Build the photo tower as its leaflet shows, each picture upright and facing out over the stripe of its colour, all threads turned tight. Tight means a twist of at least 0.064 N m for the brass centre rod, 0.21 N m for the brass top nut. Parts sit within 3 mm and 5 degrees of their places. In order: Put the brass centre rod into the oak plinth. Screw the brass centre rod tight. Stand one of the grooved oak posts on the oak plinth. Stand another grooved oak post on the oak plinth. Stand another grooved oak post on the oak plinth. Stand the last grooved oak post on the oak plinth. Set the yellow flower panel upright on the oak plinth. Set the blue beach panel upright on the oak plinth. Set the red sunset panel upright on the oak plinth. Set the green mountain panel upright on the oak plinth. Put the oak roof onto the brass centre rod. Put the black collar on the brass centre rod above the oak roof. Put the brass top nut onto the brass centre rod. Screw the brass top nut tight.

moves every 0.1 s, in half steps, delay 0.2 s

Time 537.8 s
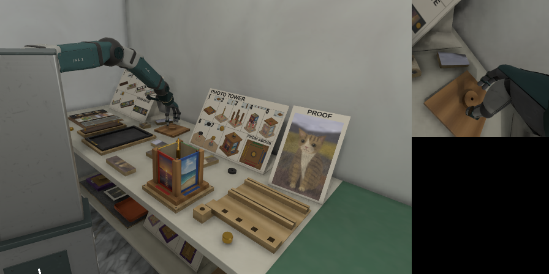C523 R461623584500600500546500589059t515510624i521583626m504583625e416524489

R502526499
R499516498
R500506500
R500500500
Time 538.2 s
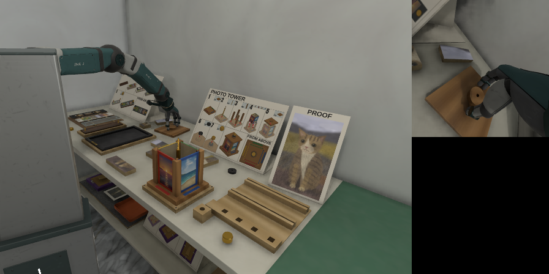C523 R461627584500600500546500589059t515510624i521583626m504583625e416529489

Rt500505500i500495500m500495500
hold
Rt500505500i500495500m500495500
Rt500504500i500495500m500495500
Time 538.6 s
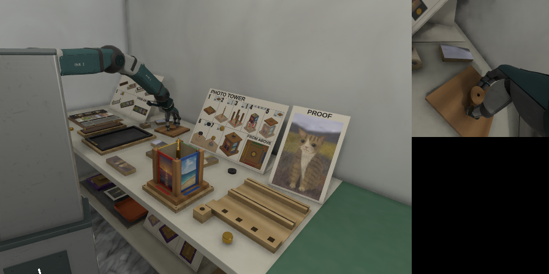C523 R461627584500600500546500589052t515513625i521580626m504580625e416529489

Rt500504500i500495500m500495500
Rt500504500i500495500m500495500
Rt500504500i500494500m500495500
Rt500504500i500494500m500495500
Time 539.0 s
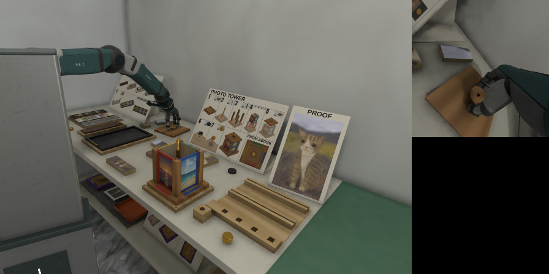C523 R461627584500600500546500589041t516518625i521574626m504574625e416529489

Rt499504500i500499500m500495500
Rt500503499i500497499m500499500
Rt500511498i500492498m500498499
Rt501517496i500488497m500496498
Rt501514498i500490498
Rt501514497i499489498
Rt501515497m500496499
hold
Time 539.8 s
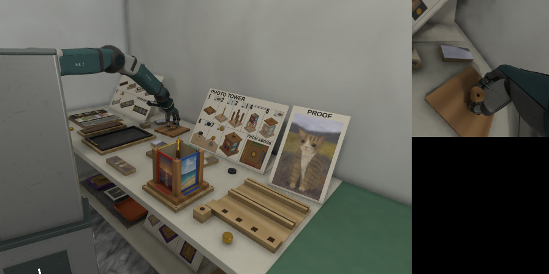C523 R461627584500600500546500589036t515520624i521571625m504571625e416529489

hold
R500482500t502516497i500488497m501495499
R499462496
R494444481t502518496
R487438460i499487497
R482430443500502500500t502520495m500494498
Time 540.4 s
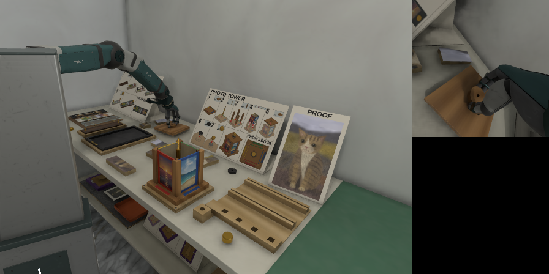C523 R460619581500600500546500589035t515520624i522570625m504570625e416521489

R478428431
R476428426498502501500i499486496
R476428426498504501500
R475428428
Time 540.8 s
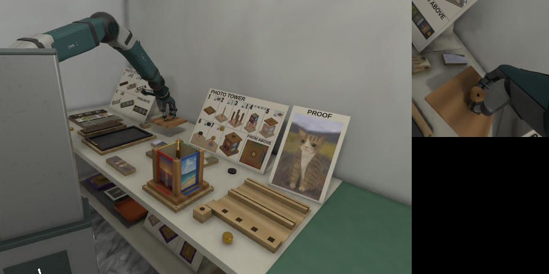C523 R456606569501600501547499588035t515521624i521571626m504570625e413497482

R475428428
R474428426496504501500
R476426426
R476426426499504503500
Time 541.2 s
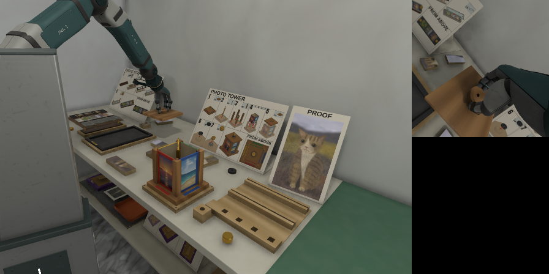C523 R451592554500600501549499587035t515521624i521571625m504570625e409478471

R477428428498504501500
R477436434498504501500
R480444443
R487456458498502501500
